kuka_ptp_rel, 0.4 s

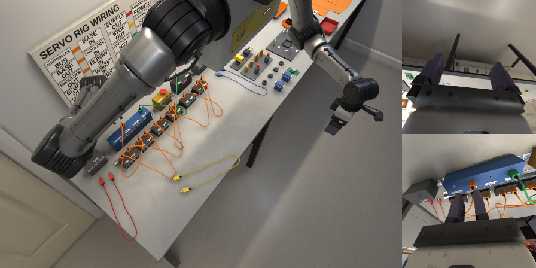R joints -27 53 -114 105 -54 -74 135, -280 -292 924, 9 4 -100, 8 100 4, 22. L joints 11 25 -32 104 27 -99 36, 402 198 944, 0 0 -100, 0 -100 0, 94. Torso joints 572. Base. Camera 339 -540 1760, -32 40 -86, 79 61 0

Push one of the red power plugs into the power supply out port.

R: PTP_REL {A1 8.48, A2 12.53, A3 -0.20, A4 8.18, A5 13.35, A6 19.88, A7 -2.43}
R: GRIP(43.0)
L: PTP_REL {A1 -0.07, A2 0.02, A3 0.00, A4 0.07, A5 0.00, A6 -0.02, A7 0.03}
